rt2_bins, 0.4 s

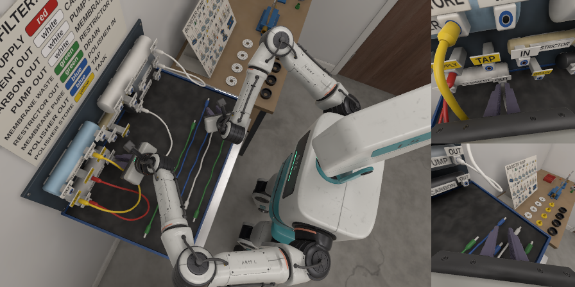R 456 -180 53, 42 -57 -70, -81 -59 0, 27. L 686 149 65, 70 -1 -71, -2 -100 1, 12. Base. Camera 343 349 1030, 5 -38 -92, -93 -36 10

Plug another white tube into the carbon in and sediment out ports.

0 128 128 128 128 128 128 201 113 125 125 128 137 130 254 129 128 128
